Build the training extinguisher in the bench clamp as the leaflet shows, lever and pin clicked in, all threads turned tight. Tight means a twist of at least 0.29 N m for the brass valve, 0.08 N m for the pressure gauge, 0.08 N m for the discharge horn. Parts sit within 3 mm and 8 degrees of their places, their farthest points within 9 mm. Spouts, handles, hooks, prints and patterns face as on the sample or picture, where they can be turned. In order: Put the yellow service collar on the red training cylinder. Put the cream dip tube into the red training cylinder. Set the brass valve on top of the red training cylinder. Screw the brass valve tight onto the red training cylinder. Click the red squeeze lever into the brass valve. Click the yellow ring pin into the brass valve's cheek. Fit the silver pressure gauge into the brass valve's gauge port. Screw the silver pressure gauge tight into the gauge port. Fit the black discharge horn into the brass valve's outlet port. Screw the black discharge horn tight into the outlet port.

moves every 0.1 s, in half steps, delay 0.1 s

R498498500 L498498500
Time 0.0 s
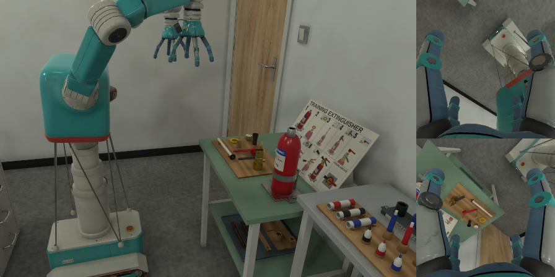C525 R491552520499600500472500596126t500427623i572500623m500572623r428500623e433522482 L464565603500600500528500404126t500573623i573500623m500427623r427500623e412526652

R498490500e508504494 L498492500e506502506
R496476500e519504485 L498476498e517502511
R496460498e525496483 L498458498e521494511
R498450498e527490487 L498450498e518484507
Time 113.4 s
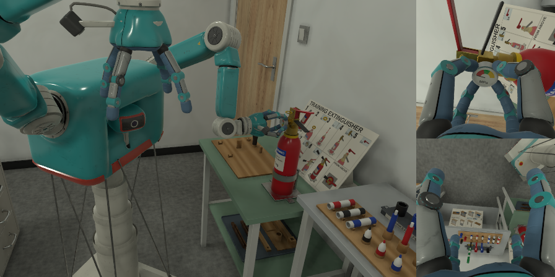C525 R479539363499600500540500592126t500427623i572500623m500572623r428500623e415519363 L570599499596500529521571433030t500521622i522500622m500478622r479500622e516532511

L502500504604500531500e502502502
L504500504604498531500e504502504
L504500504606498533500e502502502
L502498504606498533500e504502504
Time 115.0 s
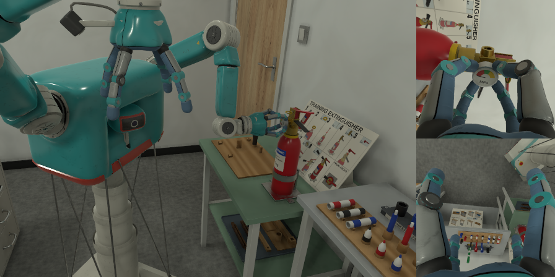C525 R479539363499600500540500592126t500427623i572500623m500572623r428500623e415519363 L570599499596499528480429567030t500521622i522500622m500478622r479500622e513531509

hold
hold
Lt500490496i487501495m500514495r514501494
L502498502496500498500t500497499i495500499m500505499r505500499
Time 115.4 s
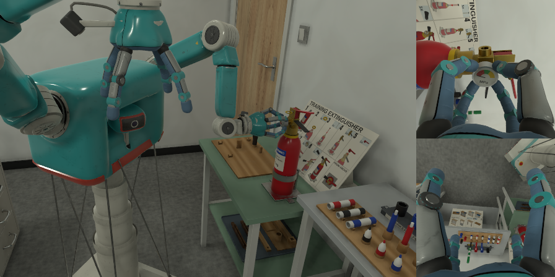C525 R479539363499600500540500592126t500427623i572500623m500572623r428500623e415519363 L571599499596499528481425564030t500521622i522500622m500478622r479500622e514531509

L500498502490500497500t500501500i501500500m500499500r499500500
L500498502480500495500t500502500i502500500m500498500r498500500
L498498502449500485500t500503500i503500500m500497500r497500500
L496498500419500474500t500503500
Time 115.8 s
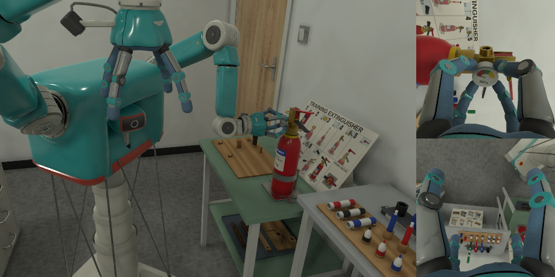C525 R479539363499600500540500592126t500427623i572500623m500572623r428500623e415519363 L570599499596499528475448582036t500524623i525500622m500475623r476500623e515532511

L494498500404500471500i502500500m500498500r498500500
L494498498402500471500t500502500i501500500r498500500
L494498500402502471500i501500500r498500500
L496498500402502469500t500502500i502500500m500498500r498500500e532526540
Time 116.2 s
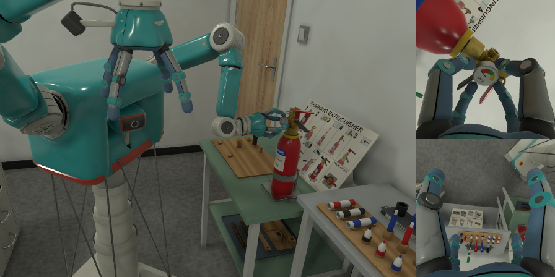C525 R479539363499600500540500592126t500427623i572500623m500572623r428500623e415519363 L569599499596500528472521594040t500527623i526500622m500474623r474500623e521535518

L498498500402500469500r498500500
L498498502402500471500e522522531
L498498502402502471500e511512517
L498496500402502469500e504506506
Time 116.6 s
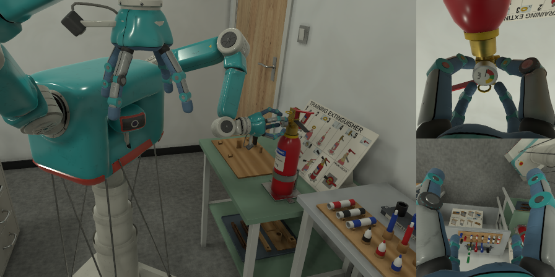C525 R479539363499600500540500592126t500427623i572500623m500572623r428500623e415519363 L570599499596500529482577562043t500528623i528500622m500472623r472500623e526540525

L498496500402500469500e500502498
L498498500402500471500e500500498
L498498500402502471500e498496496
L498496500400502469500e500500500
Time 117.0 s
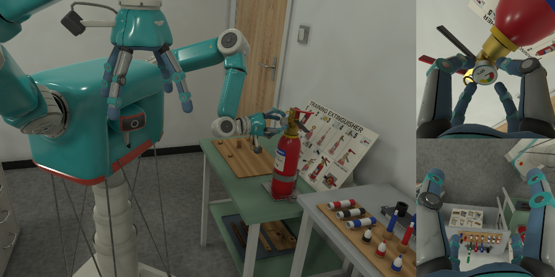C525 R479539363499600500540500592126t500427623i572500623m500572623r428500623e415519363 L570599499596500529502600494043t500528623i528500622m500472623r472500623e526540525

L498496500402500469500e502504502
L500498502402500471500e502502504
L502498502400500471500e500500500
L500496502400502469500e502502504
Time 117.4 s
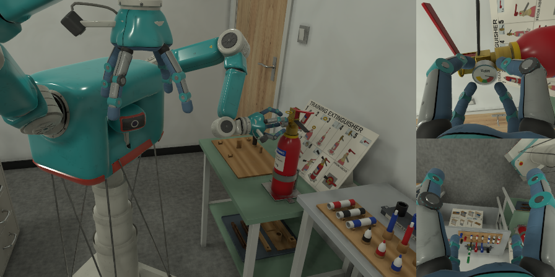C525 R479539363499600500540500592126t500427623i572500623m500572623r428500623e415519363 L570599499596500529523560423043t500528623i528500622m500472623r472500623e526540525

L500496502402502469500e502504504
L502498502409500473500e500500500
L502498502443500483500
L498496500480500493500
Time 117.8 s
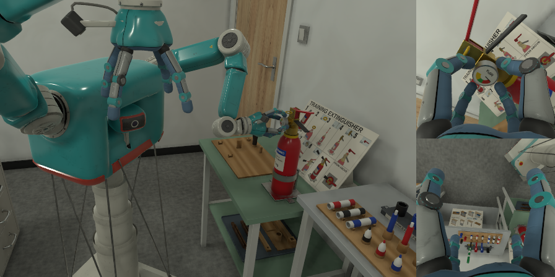C525 R479539363499600500540500592126t500427623i572500623m500572623r428500623e415519363 L570599499596499529528510405043t500528623i528500622m500472623r472500623e526540526

hold
hold
Lt500497500i497500500m500503500r504500500
L498498500504500502500t500496500m500504500
L498498500510500503500t500496500i496500500r504500500
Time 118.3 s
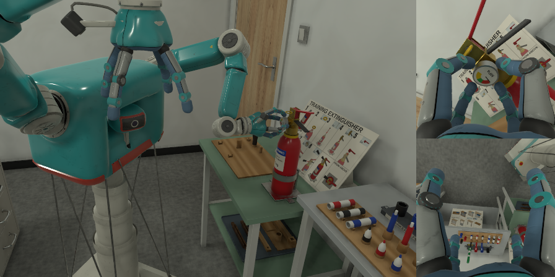C525 R479539363499600500540500592126t500427623i572500623m500572623r428500623e415519363 L570599499596500529529510405039t500526623i526500622m500474623r474500623e527540526

L500496502520500505500t500496500i497500500m500504500r505500500
L500496500551500515500t500496500i496500500m500504500e483482473
L498498500583500526500t500501500r505500500
L498496500600500531500t500498499i498500499r503500499
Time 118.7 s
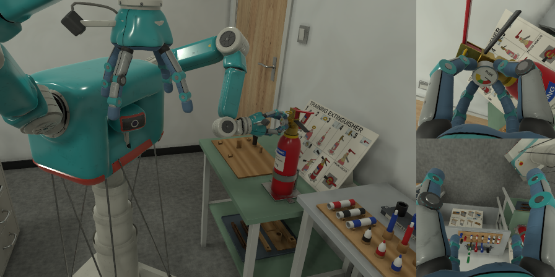C525 R479539363499600500540500592126t500427623i572500623m500572623r428500623e415519363 L570599499596500528525547415034t500523623i524500623m500476623r477500623e523537521

L498496502602498531500t500493497i491500496m500510496r510500496
L498496500602498531500t500487495i483500493m500517492r517500492
L498496500602500531500t500487494i481500491m500519490r519500490
L498496500602500531500i482500492m500518491e479490475
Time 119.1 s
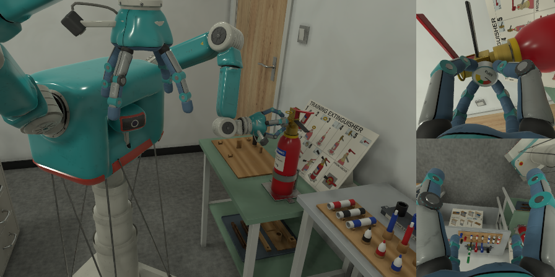C525 R479539363499600500540500592126t500427623i572500623m500572623r428500623e415519363 L570599499596500529509596473030t500522622i523500622m500478622r479500623e516532512

L498498500602500531500e491498488
L498498500604500531500r518500491e498500496
L496498500604498531500e502502502
L498498500602498531500e500502498
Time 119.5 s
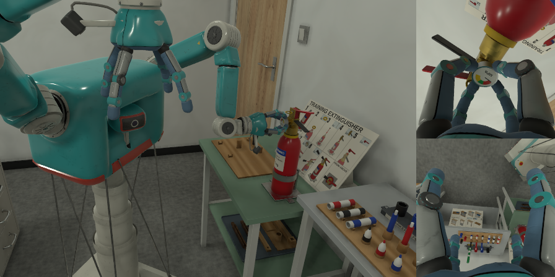C525 R479539363499600500540500592126t500427623i572500623m500572623r428500623e415519363 L571599499596499529487587547030t500521622i523500622m500478622r479500622e515532511

L498498500602498531500e498500496
L496498500604500531500e502502502
L498498500604500533500e504504506
L498498500602498533500e498500496
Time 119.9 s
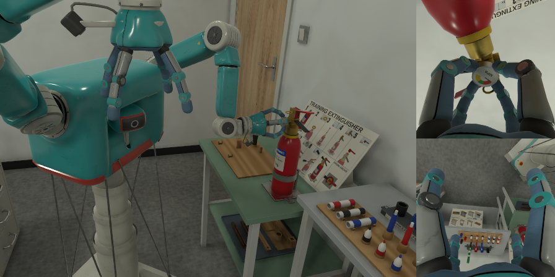C525 R479539363499600500540500592126t500427623i572500623m500572623r428500623e415519363 L571599499596499528473526593030t500521622i522500622m500478622r479500622e515532511

L496500500602498531500e500502496
L496500500604500531500e502504500
L496500500604500531500e496500494
L496500502602500531500
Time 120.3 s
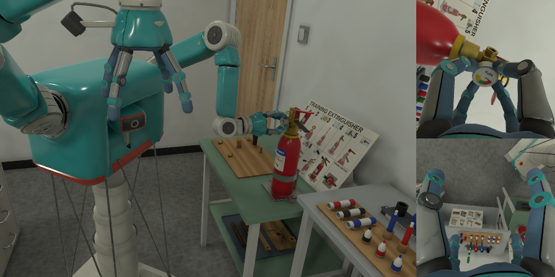C525 R479539363499600500540500592126t500427623i572500623m500572623r428500623e415519363 L571599499596499528477441577030t500521622i522500622m500478622r479500622e515532510

L496500502596498529500e485496481
L496498502561498519500
L496498502522500507500
hold
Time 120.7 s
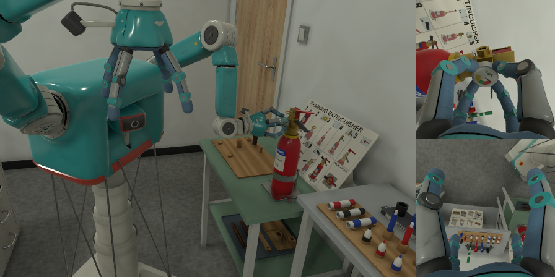C525 R479539363499600500540500592126t500427623i572500623m500572623r428500623e415519363 L571599499596499528485415550030t500521622i522500622m500478622r479500622e512531508

hold
Lt500494498i491500497m500509497r510500497
L496498502496500498500t500499500i499500500m500501500r501500500
L494498502490500497500t500502500i501500500m500499500r499500500
L494498500478500493500t500503500i503500500m500497500r498500500
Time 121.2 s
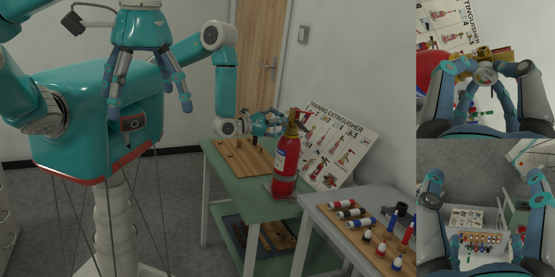C525 R479539363499600500540500592126t500427623i572500623m500572623r428500623e415519363 L570599499596499528484417553033t500523623i524500623m500477623r477500623e513531508

L494498500447500485500t500503499i503500499m500497499r498500499
L494498500419500476500i503500500
L496498500404500471500i501500500r499500499e534516538
L496496500400500469500
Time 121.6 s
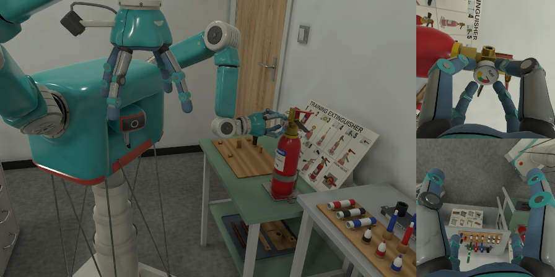C525 R479539363499600500540500592126t500427623i572500623m500572623r428500623e415519363 L569599498596500529474458587039t500526622i526500622m500474622r475500623e517533513

L496496500400500469500
L498498500400502469500t500501501i501500501m500499501r498500501
L498498502400502469500r497500501
L498498502402500469500t500502501m500499501
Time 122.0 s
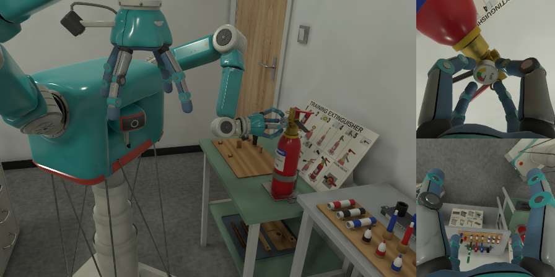C525 R479539363499600500540500592126t500427623i572500623m500572623r428500623e415519363 L569599499596500529473534590040t500527623i527500623m500473623r474500623e524537521

L498496500402500469500i501500500m500499500e517520523
L500496500400502469500m500499500e504504508
L498496500400502471500e500500502
L498498500402500471500e502502504
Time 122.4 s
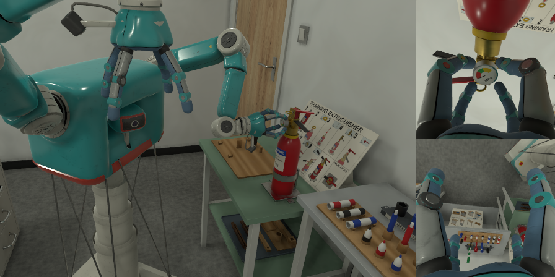C525 R479539363499600500540500592126t500427623i572500623m500572623r428500623e415519363 L569599498596500528488590543043t500528623i528500623m500472623r472500623e526539525

L498498502402500469500e504506504
L498498502400500469500e502502502
L498496500400502469500e498496496
L498496500400502469500e498498496
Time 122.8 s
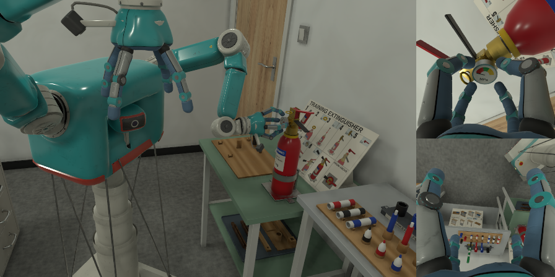C525 R479539363499600500540500592126t500427623i572500623m500572623r428500623e415519363 L569599499596499529512592463043t500528623i528500623m500472623r472500623e526540525

L498498500400500469500e502504502
L500498502400500471500e502504504
L500498502402502471500e500500502
L500496502402502469500e500500500
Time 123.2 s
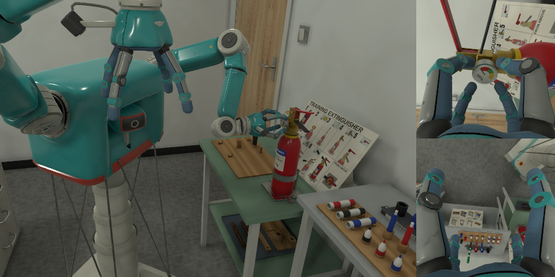C525 R479539363499600500540500592126t500427623i572500623m500572623r428500623e415519363 L570599499596500529525548416043t500528623i528500623m500472623r472500623e526540525

L502496502400500469500e502504502
L502498502400500469500e504506506
L502498502400500469500e502504502
L502496502407500473500e498496498
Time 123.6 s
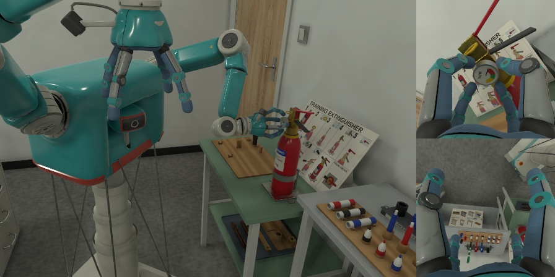C525 R479539363499600500540500592126t500427623i572500623m500572623r428500623e415519363 L570599499596499529528473408043t500528623i528500623m500472623r472500623e527541526

L500496500441500483500e496494494
hold
hold
hold
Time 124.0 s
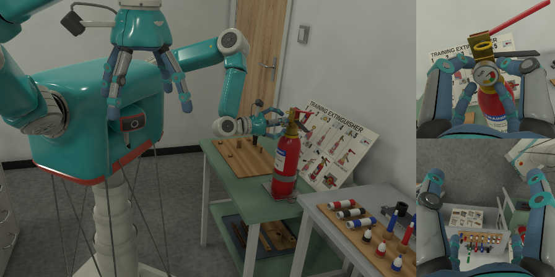C525 R479539363499600500540500592126t500427623i572500623m500572623r428500623e415519363 L570599499596500529525448418043t500528623i528500623m500472623r472500623e526540525

Lt500496500i496500500m500504500r504500500
L498498502504500500500i495500500r505500500
L498498500510500502500t500495500m500504500r505500500
L500496500520500507500t500495500i495500500m500505500r505500500
L500496502553500517500t500501500i495500500r505500500
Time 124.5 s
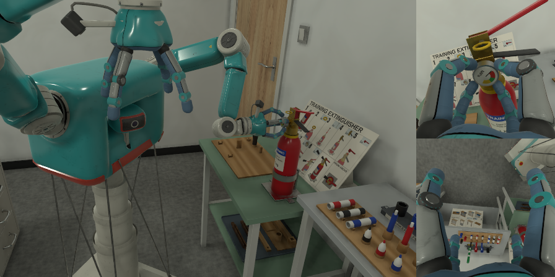C525 R479539363499600500540500592126t500427623i572500623m500572623r428500623e415519363 L571599499596500529526455414034t500523623i524500623m500476623r477500623e525539524

L498498502587500526500i500500499m500505500r501500500
L498498502604500531500t500494498i493500497m500506498r508500497
L500496500606500533500t500488496i485500493m500513494r515500493
L500496500606498533500t500484493i479500490m500519490r521500489
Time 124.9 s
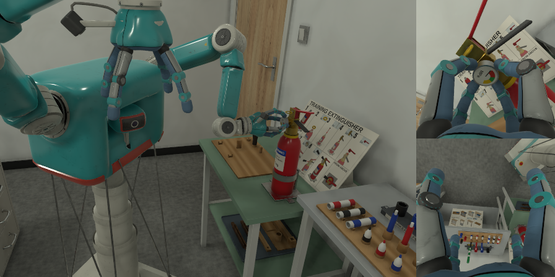C525 R479539363499600500540500592126t500427623i572500623m500572623r428500623e415519363 L571599499596500528527527408031t500523623i523500623m500478623r478500623e520534516

L498496500606498533500t500486494
L498498500606500533500e481492475
L498498500608500533500e498500496
L498498500608500533500r519500491e498500496
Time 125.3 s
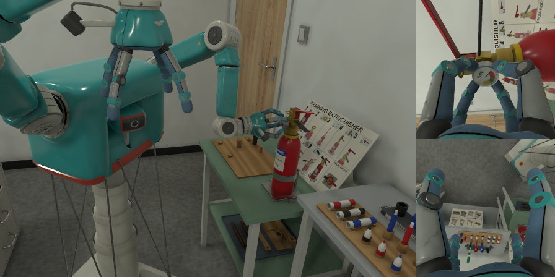C525 R479539363499600500540500592126t500427623i572500623m500572623r428500623e415519363 L571599499596499528513589457030t500522623i522500623m500479623r479500623e516532511

L498498500606498533500e496500494
L498498500606498533500e500502498
L498498500606500533500e504502504
L498498500606500533500e502502502
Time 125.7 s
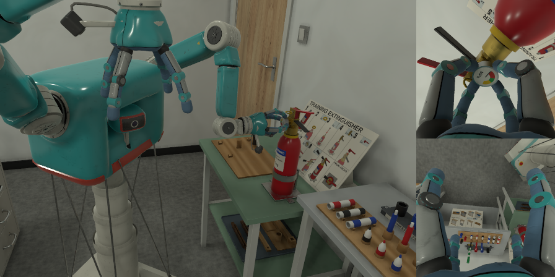C525 R479539363499600500540500592126t500427623i572500623m500572623r428500623e415519363 L571599499596500529490594534030t500522623i522500623m500479623r479500623e515532511

L498498500608500533500e500502498
L498500500608500533500e502504500
L498500500608500533500e504504502
L498500502606498533500e502504500
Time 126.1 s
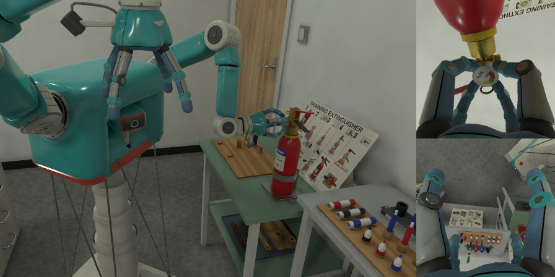C525 R479539363499600500540500592126t500427623i572500623m500572623r428500623e415519363 L571599499596500528474537589030t500522623i522500622m500479623r479500623e516532511

L498500502606498533500i481499491r520499490e500502498
L498498502608500533500i481499491r520499490e502504500
L496498502600500529500i481499491r520499490e496500492
L496498502563500519500i481498491r519498491
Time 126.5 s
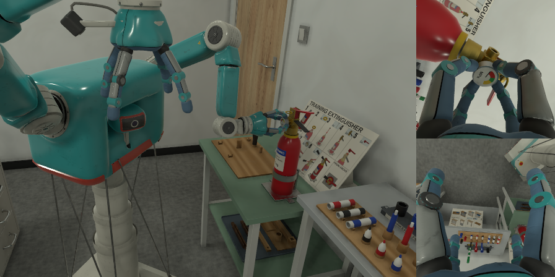C525 R479539363499600500540500592126t500427623i572500623m500572623r428500623e415519363 L571599499596500528474460588030t500522623i522500623m500478623r479500623e515532511

L498498502526500507500i480498491r520498491
L498498502506500502500i481498491r520498490
Li481498491r520498490
Lt500490496i486498494m500514494r515498493
L498498502500500500500t500497498i495499498m500505498r505499498
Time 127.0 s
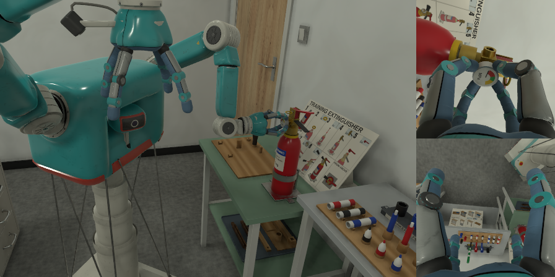C525 R479539363499600500540500592126t500427623i572500623m500572623r428500623e415519363 L571599499596500528475450583030t500522623i522500622m500478623r479500623e515531510

L496498502498500500500t500501500i501500500m500499500r499500500
L496498500492500498500t500502500i502500500m500498500r498500500
L496498500482500493500t500503500i503500500m500497500r498500500
L494498498449500485500t500504500i504500500m500497500r497500500
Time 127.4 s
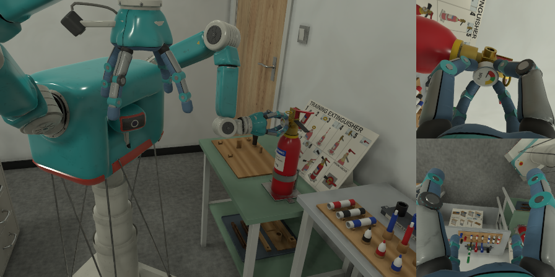C525 R479539363499600500540500592126t500427623i572500623m500572623r428500623e415519363 L570599499596500528474457586035t500524623i524500623m500476623r475500624e515532511

L494496498419500476500t500505500i505500500m500495500r494500499
L494496500404500471500
L494496500400500469500i503500500r497500500
L494498500400500469500e532526540
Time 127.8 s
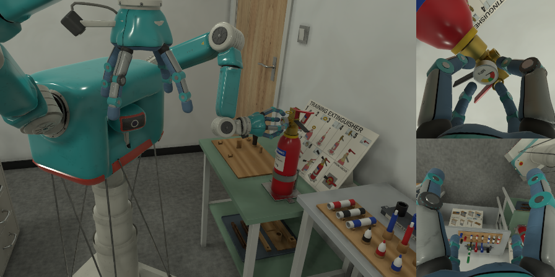C525 R479539363499600500540500592126t500427623i572500623m500572623r428500623e415519363 L569599499596500529472524593044t500529623i528500623m500471623r470500623e520535517

L494498500400500469500
L496498500400502469500
L496496498400502469500e511514513
L494496498400500469500e500502498
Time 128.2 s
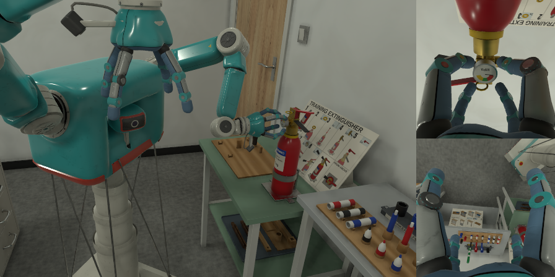C525 R479539363499600500540500592126t500427623i572500623m500572623r428500623e415519363 L569599498596500528485585550045t500529623i529500623m500471623r470500623e526540524

L492496498400500469500e498500494
L494498500400500469500e500502498
L494498500400502469500e498498494
L494498500400502469500e498500494
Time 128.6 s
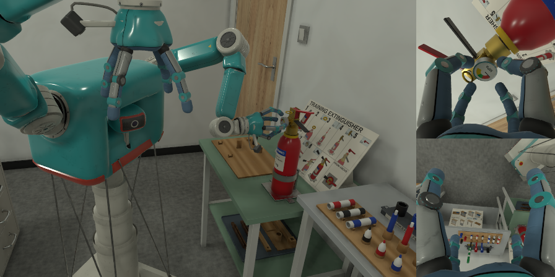C525 R479539363499600500540500592126t500427623i572500623m500572623r428500623e415519363 L567599498596499528509595470045t500529623i529500623m500471623r470500623e525539523

L494496498400500469500e498498496
L496498500400500471500e498500496
L498496500400500469500e498498496
L498496500400500469500e500500498
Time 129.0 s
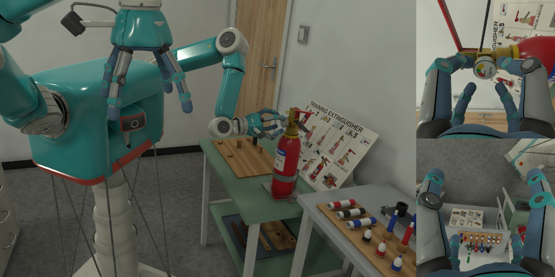C525 R479539363499600500540500592126t500427623i572500623m500572623r428500623e415519363 L567599498596500529524554420045t500529623i529500623m500471623r470500623e525539522

L496498500406502471500e504504504
L484502505441502483500e498500496
L470506509478500495500e489492483
L459510520492496504500e483486475
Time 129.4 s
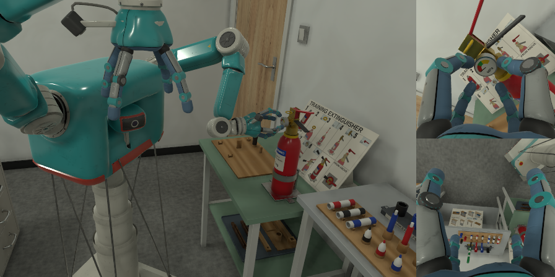C525 R479539363499600500540500592126t500427623i572500623m500572623r428500623e415519363 L563600499596501529528510405045t500529623i529500623m500471623r470500623e524538521

L458516534492494508500e489486489
L473522553487492517500
L491526569481488523500
L504526574479486527500
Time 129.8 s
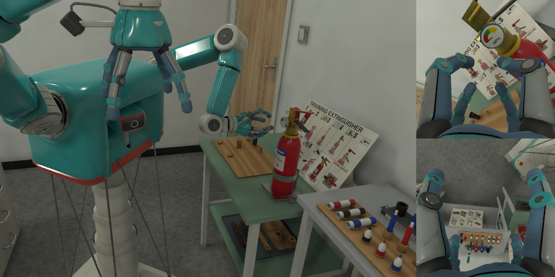C525 R479539363499600500540500592126t500427623i572500623m500572623r428500623e415519363 L558605509593514533533505406045t500529623i529500623m500471623r470500623e524536526

L506526574479486527500e521494599
L508524572479488525500
L508526574479488525500
L508526574479486527500
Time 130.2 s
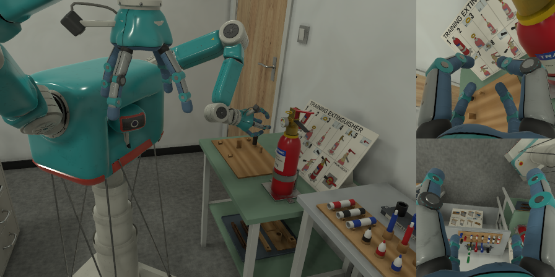C525 R479539363499600500540500592126t500427623i572500623m500572623r428500623e415519363 L560613527583540538543497410045t500529623i529500623m500471623r470500623e527534547

L508526572477486527500e494514626
L508524572477488525500e487532641
L508526576479488525500e475536639
L508526574479488525500e464538626
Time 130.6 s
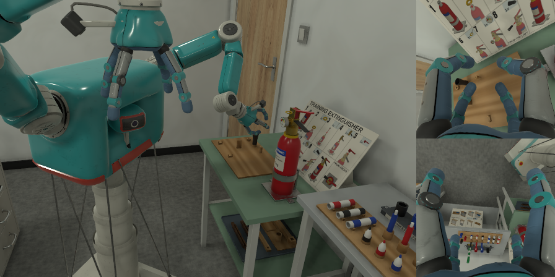C525 R479539363499600500540500592126t500427623i572500623m500572623r428500623e415519363 L562619541571559538551493414045t500529623i529500623m500471623r470500623e524539575

L508524574479486525500e456536612
L510524576479486525500e449524597
L510526576477488527500
L508526574477488527500
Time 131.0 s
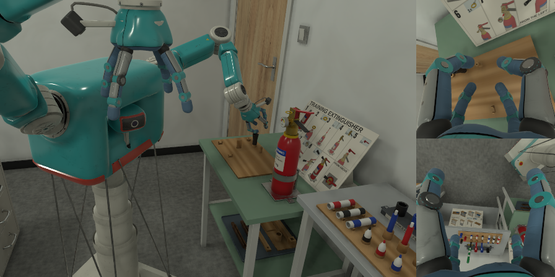C525 R479539363499600500540500592126t500427623i572500623m500572623r428500623e415519363 L564625557554577533561490421045t500529623i529500623m500471623r470500623e514545597

L508524574479486525500
L508526574479486525500
L508526574479488527500
L510526574479488527500
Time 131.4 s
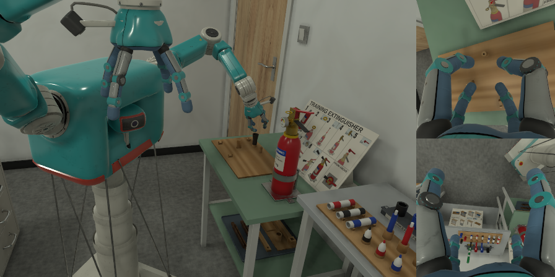C525 R479539363499600500540500592126t500427623i572500623m500572623r428500623e415519363 L565632572535591524570492429045t500529623i529500623m500471623r470500623e505547607

L510528576479488525500
L508528576479486525500
L508526574479486527500
L507526568479488525500
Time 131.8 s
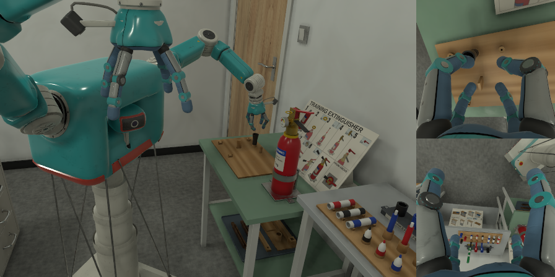C525 R479539363499600500540500592126t500427623i572500623m500572623r428500623e415519363 L567638588514598511578496438045t500529623i529500623m500471623r470500623e503550609

L507528556481490523500
L504528534487492517500
L501522512491494510500
L498512500
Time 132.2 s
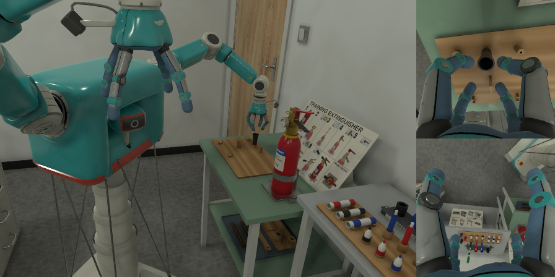C525 R479539363499600500540500592126t500427623i572500623m500572623r428500623e415519363 L568645596501600501582500443045t500529623i529500623m500471623r470500623e507553607

hold
hold
hold
L500510500
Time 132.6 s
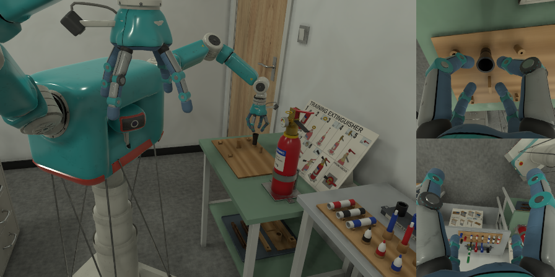C525 R479539363499600500540500592126t500427623i572500623m500572623r428500623e415519363 L568645595500600500583500444045t500529623i529500623m500471623r470500623e507553607

L500522502500502502500
L498534502
L500538500
L498530500
